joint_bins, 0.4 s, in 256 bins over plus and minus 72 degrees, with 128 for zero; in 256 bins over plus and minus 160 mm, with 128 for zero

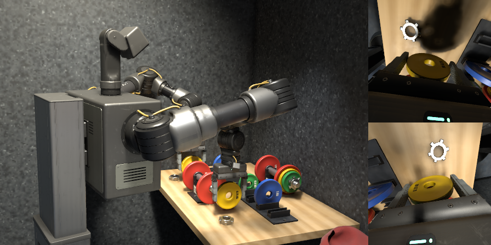R joints 106 14 -114 115 -66 6 -68, 451 -110 921, 0 0 -100, -97 22 0, 100. L joints 109 31 -122 102 -65 10 -123, 536 257 924, 2 0 -100, 98 -22 2, 101. Torso joints 721. Base. Camera -422 -1141 1436, 54 82 -18, 84 -54 2

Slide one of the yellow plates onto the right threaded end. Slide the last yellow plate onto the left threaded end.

127 124 129 129 128 126 133 208 127 128 129 133 128 126 133 211 129 128 128 128
